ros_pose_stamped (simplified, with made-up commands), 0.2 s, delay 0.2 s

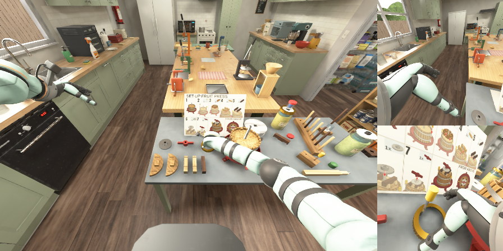R 611 -129 55, 22 24 -95, 73 -69 0, 81, tips 13 -23 96, 17 102 97, 4 102 97. L 490 355 459, 41 -49 -77, -76 -64 1, 81, tips 13 10 103, 18 -89 104, 3 -89 105. Base. Head 0 42. Camera 91 2 698, 72 0 -69, 0 -100 0
right_pose: {position: {x: 0.6113, y: -0.1290, z: 0.0548}, orientation: {x: -0.906, y: -0.390, z: -0.152, w: 0.066}}
right_gripper: {position: 0.0806}
right_thumb: {thumb_x: 0.0129, thumb_y: -0.0228, thumb_z: 0.0962}
right_index: {index_x: 0.0175, index_y: 0.1019, index_z: 0.0965}
right_middle: {middle_x: 0.0038, middle_y: 0.1021, middle_z: 0.0973}
left_pose: {position: {x: 0.4900, y: 0.3550, z: 0.4588}, orientation: {x: 0.852, y: -0.396, z: 0.309, w: 0.147}}
left_gripper: {position: 0.0806}
left_thumb: {thumb_x: 0.0127, thumb_y: 0.0103, thumb_z: 0.1033}
left_index: {index_x: 0.0178, index_y: -0.0890, index_z: 0.1043}
left_middle: {middle_x: 0.0034, middle_y: -0.0895, middle_z: 0.1053}
base: {forward: 0.0000, left: 0.0000, turn_left: 0.000}
head: {pan: -0.001, tilt: 0.732}

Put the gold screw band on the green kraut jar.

right_pose: {position: {x: 0.6122, y: -0.1314, z: 0.0203}, orientation: {x: -0.906, y: -0.390, z: -0.152, w: 0.066}}
right_thumb: {thumb_x: 0.0129, thumb_y: -0.0182, thumb_z: 0.0982}
right_index: {index_x: 0.0175, index_y: 0.0977, index_z: 0.0981}
right_middle: {middle_x: 0.0038, middle_y: 0.1001, middle_z: 0.0979}
left_pose: {position: {x: 0.4901, y: 0.3552, z: 0.4587}, orientation: {x: 0.852, y: -0.396, z: 0.309, w: 0.146}}
base: {forward: 0.0001, left: -0.0001, turn_left: 0.000}
head: {pan: -0.003, tilt: 0.731}
